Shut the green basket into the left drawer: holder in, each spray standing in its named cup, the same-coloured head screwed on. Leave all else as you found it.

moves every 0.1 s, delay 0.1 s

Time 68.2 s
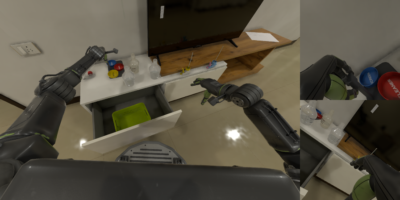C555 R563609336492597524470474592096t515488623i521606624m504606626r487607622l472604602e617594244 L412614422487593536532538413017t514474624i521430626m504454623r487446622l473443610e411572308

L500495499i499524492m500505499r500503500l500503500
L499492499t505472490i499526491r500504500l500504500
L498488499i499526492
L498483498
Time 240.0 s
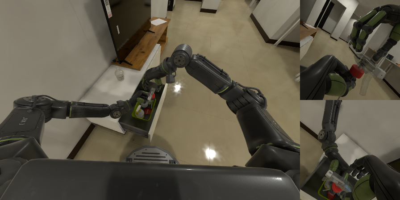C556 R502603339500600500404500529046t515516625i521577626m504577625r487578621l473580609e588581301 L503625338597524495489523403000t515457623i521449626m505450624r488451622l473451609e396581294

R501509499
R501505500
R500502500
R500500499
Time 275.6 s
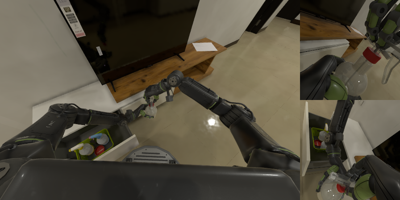C555 R503629335497600499404497529014t508530625i522556626m504560625r488562622l473555609e590593290 L506660334594534493492500400065t514493624i520412625m503413625r488412622l473414610e412592291

R500499499499543500500
R500499499499543500500t507531489i498487495r500493497
R500499499500543500500 L499499500500500500500
R500499499500543500500t508531489
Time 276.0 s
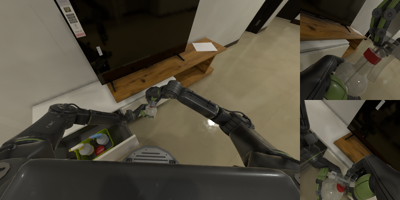C555 R503629335496600501441497580014t509530625i522557626m504560625r487562621l473555609e587601284 L505660334594534493492500400065t513493624i521412625m504413625r488412622l473414610e412592291

R499499499500543500500
R499499499500542500500i499484494 L500499500
R500499498500539499500
R500499498499533499500e466507502
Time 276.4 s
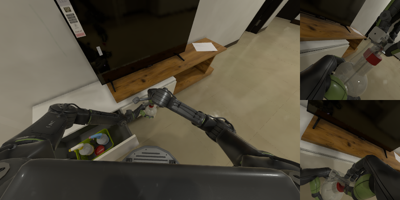C555 R503629335496600503491496600014t511531625i522558626m504560625r487561621l473555609e577607283 L505660334594534493492500400065t513493624i521412625m504413625r488412622l473414609e412592291

R500499498499524499500t507530489
R500498499500515499500
hold
R499499499499502500500
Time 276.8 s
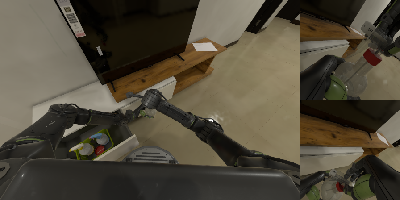C555 R503629335498600504522496597014t512531625i523559627m504561625r487561621l473555609e566610283 L505660334594534493492501400065t513493624i521412625m504413625r488412622l473414609e412592291

R500499499t507530489
hold
Rt507529489i497484493
Rt503514496i498492497m500498499r500498499
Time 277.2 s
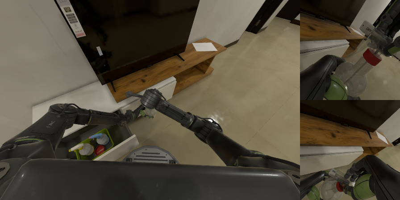C555 R503629335498600503523497597014t513531625i523559627m504560625r487561621l473555609e565610283 L505661334594534493492501400065t512493624i521412625m504413625r488412622l473414609e412592291

Rt499500500i501500500m500501500r500501500
Rt499497500i501502500m500502500r500503500l500503500
Rt500496500i501503500m500504500r500505500l500505500
Rt501490499i500514499m500510500r500512500l500514500
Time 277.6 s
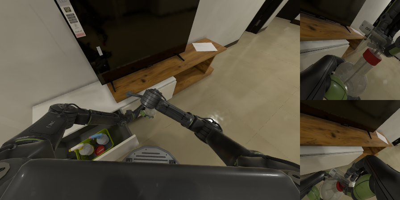C555 R503629335498600503523497597019t512529625i523562627m504563625r487563621l473556609e565610283 L505661334594534493492500400065t513493624i521412625m504413625r488412622l473414609e412592291

Rt502488499i499519498m500517500r500515501l500518500
Rt502491499i498514498m500512500r500509501
Rt501497500i498504499m500504500l500510500
Rt501500500i499498500
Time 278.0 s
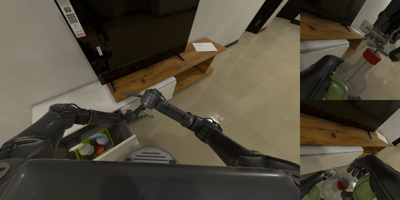C555 R503629334498600503523497597046t514517624i522579625m504577625r487576622l473576609e565610283 L505661334594534493492500400065t513493624i521412625m504413625r488412622l473414610e412592291

Ri500497500
R501498499
Ri500499500
R501494500
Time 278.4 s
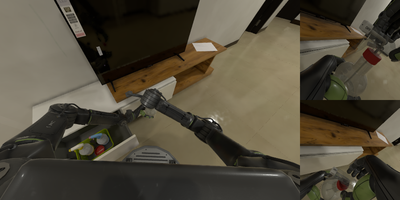C555 R503629334498600503523497597043t515518624i521576625m504576625r487576622l473578609e565610283 L505661334594534493492500400065t513493624i521412625m504413625r488412622l473414610e412592291

R500489500500499499500
R499485500500494499500
R499484500499486499500
R499486500498474499500
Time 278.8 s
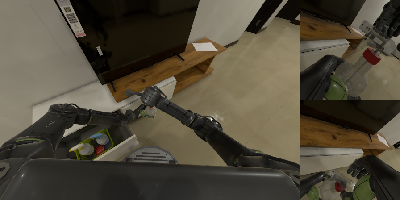C555 R503624335499600503516497599043t515518624i521575625m504576625r487576622l473578609e565608284 L505661334594534493492500400065t513493624i521412625m504413625r488412622l473414610e412592291

R499490500498463499500
R499494499499455499500e537485505
R500497499499451500500
R500499498499450500500
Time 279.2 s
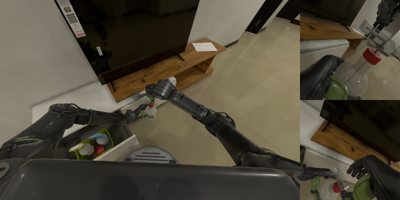C555 R502621335501600500451501587043t515518624i521575625m504576625r487576622l473578609e580601288 L505661334594534493492500400065t513493624i521412625m504413625r488412622l473414610e412592291

R501499498500449501500
R501499498500448501500
R501499498500448501500
R501499499500447501500
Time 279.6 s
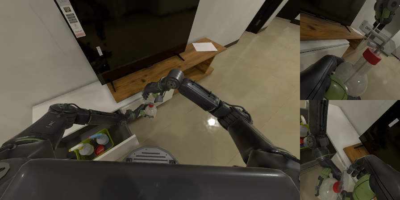C555 R502621334501600500407501537043t515518624i521575625m504576625r487576622l473578609e587595290 L505660334594534493492500400065t513493624i521412625m504413625r488412622l473414610e412592291

R501499499500448501500
R501499499500447501500
R501499499500447500500
R501499499500448500500
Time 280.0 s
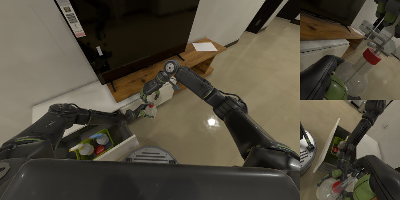C555 R503621334500600500408500460043t515518624i521575625m504576625r487576622l473578609e581587298 L505660334594534493492500400065t513493624i521412625m504413625r488412622l473414610e412592291

R501499499500449500500e461475521
R501502499500454500500e466469519
R501506500500462500500e471471515
R502511500500474500500e478483508
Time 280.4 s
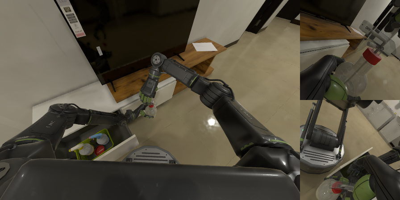C555 R503622333500600500457500410043t515518624i521575625m504576625r487576622l473578609e565577307 L505661334594534493492500400065t513493624i521412625m504413625r488412622l473414610e412592291

R501514500500484500500
R501513500500493500500
R501510499500498500500
R501505499
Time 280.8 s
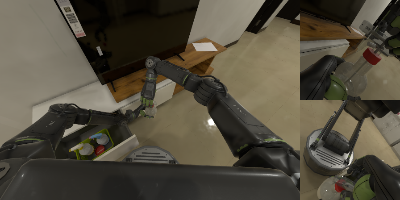C555 R503628334500600500477500403043t515518624i521575625m504576625r487576622l473578609e558573308 L505661334594534493492500400065t513493624i521412625m504413625r488412622l473414610e412592291

hold
hold
hold
Rt500505500i500496500m500495500r500495500l500496500
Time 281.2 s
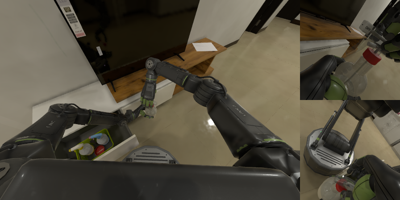C555 R503629334500600500477500403043t515518624i521575625m504576625r487576622l473578609e558574308 L505661334594534493492500400065t513493624i521412625m504413625r488412622l473414610e412592291

hold
Rt500505500i500496500m500495500r500495500l500496500
Rt500504500i500496500m500495500r500495500l500496500
Rt500504500i500496500m500495500r500495500l500496500
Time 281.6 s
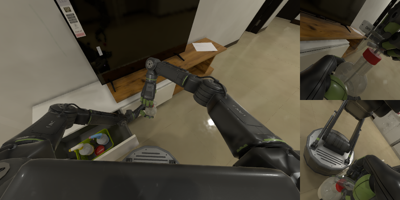C555 R503629334500600500477500403032t515523624i521571625m504570625r487570622l473573609e558574308 L505661334594534493492500400065t513493624i521412625m504413625r488412622l473414610e412592291

Rt500504500i500496500m500495500r500495500l500496500
Rt500504500i500496500m500495500r500495500l500495500
Rt500504500i500496500m500495500r500495500l500495500
Rt500505500i500496500m500495500r500494500l500495500
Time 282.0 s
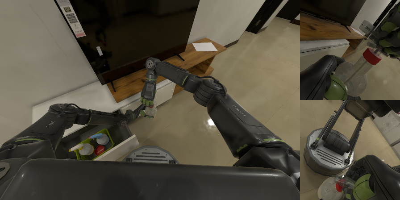C555 R503629334500600500477500403023t515527624i521566625m504564625r487564622l473568609e558574308 L505661334594534493492500400065t513493624i521412625m504413625r488412622l473414610e412592291

Rt500499500i500496500m500495500r500494500l500495500
Ri500496500m500495500r500494500l500495500
Ri500496500m500500499r501500500l500495500
Ri500496500l500495500
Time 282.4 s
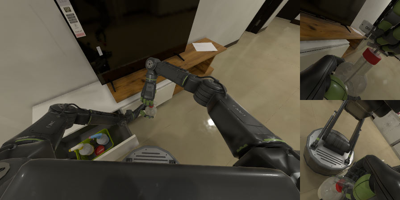C555 R503629334500600500477500403020t515526625i521561625m504559626r487559622l473562609e558574308 L505661334594534493492500400065t514493624i520412625m504413625r488412622l473414610e412592291

Ri500496501l500495500
Ri500496500l500495500
Ri500494500l500500499
Rt501511498i499496498m501499500r500498499l500499499
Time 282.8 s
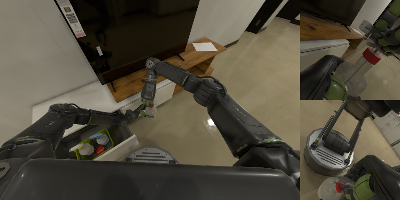C555 R503629334500600500477500403019t515525625i521557626m504561625r488560622l473557610e558574308 L505661334594534493492500400065t514493624i520412625m504413625r488412622l473414610e412592291

Rt502522494i499493497m501496499r500497499l500499500
Rt503530490i499488494m501494498r500496499l500499500
Rt503527491i499486494m500495498r500497499
R500499499500502500500t502526491i499484494m500494498r500497499l501497499
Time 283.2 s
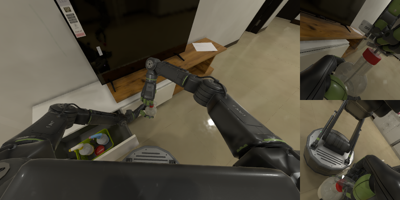C555 R503629334500600500477500403015t515529624i521558626m504559624r488559622l472558609e558574308 L505661334594534493492500400065t513493624i521412625m504413625r488412622l473414610e412592291

R500499499500507500500
R500499499500514500500r500497499
R500499499500525500500m500495498
R500499499500534500500
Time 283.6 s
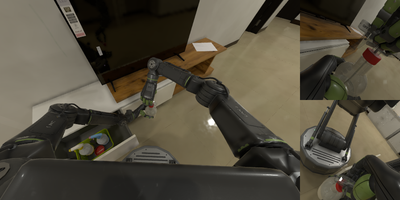C555 R503629334500600500457500410014t515529624i521558626m504558625r487558621l472557609e563576307 L505661334594534493492500400065t513493624i520412625m504413625r488412622l473414610e413592291

R500499499500541500500e541510489
R500499499501544500500
R500499498500546500500
R499499499500547501500
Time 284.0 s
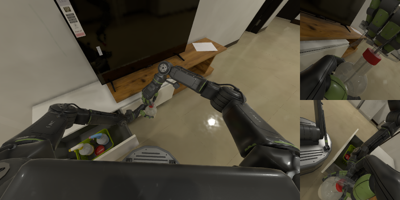C555 R503629334501600500416501446014t515529625i521558626m504558625r487558621l472557609e576579304 L505660334594534493492500400065t513493624i521412625m504413625r488412622l473414610e412592291

R499499499500546501500
R499499499500545500500
R499500499500545500500
R499500499500544500500
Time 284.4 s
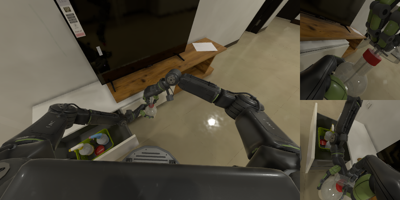C555 R502629334500600500402500521014t515529625i521558626m504558625r487558621l472557609e592583296 L505660334594534493492500400065t512493624i521412625m504413625r488412622l473414609e412592291

R499500499500545500500e502515490
R499499500500546500500
R499499500501547500500
R499499500501547499500
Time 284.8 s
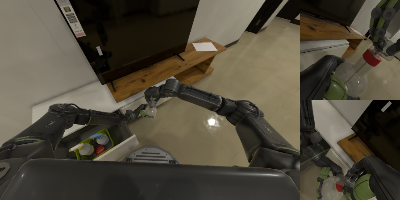C555 R502629335499600500437500577014t515529624i521558626m504558625r487558621l472557609e590590292 L505660334594534493492501400065t512493624i521413625m504413625r488412622l473414609e412592291

R500499500500546499500
R500499501500545499500
R500499500500542499500
R500498500500535499500
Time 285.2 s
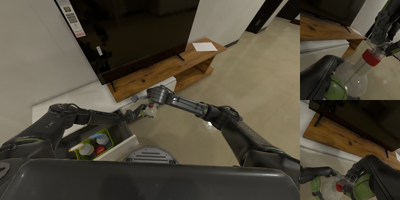C555 R502629335499600500490500600014t515529624i521558626m504558625r487558621l472557609e580597292 L505660334594534493492501400065t512493624i521412625m504413625r488412622l473414609e412592291

R500498499500525499500
R500499499500515499500e484501503
R500499499500507499500t501526491
hold
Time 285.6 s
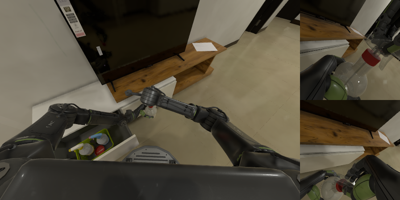C555 R503629335499600500522500597014t515529624i521558626m504558625r487558621l472557609e570600292 L505660334594534493492500400065t512493624i521412625m504413625r488412622l473414609e412592291

hold
Rt500521493i499487495m500496498
Rt500508498i500495498m500498499r500499500l500499500
Rt500499500i500501500m500501500r500501500l500501500
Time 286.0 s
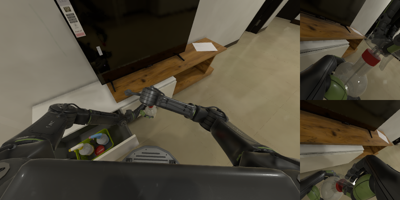C555 R502629335500600500523500597015t515529624i521558626m504558625r487558621l472557609e569600292 L505660334594534493492500400065t512493624i521412625m504413625r488412622l473414609e412592291

Rt500497500i500503500m500503500r500503500l500503500
Rt500495500i500505500m500505500r500505500
Rt500486499i500515499m500514500r500513500l500518500
Rt500491500i500518499m500514501l500515500
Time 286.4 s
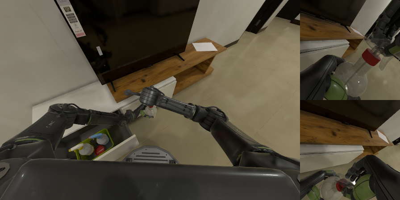C555 R502629335500600500523500597028t515522625i521565626m504565625r487565622l472563610e569600292 L505660334594534493492500400065t513493624i521412625m504413625r488412622l473414610e412592291

Rt500495500i500512500r500511500
Rt500501500i500503500m500504500l501507500
hold
hold
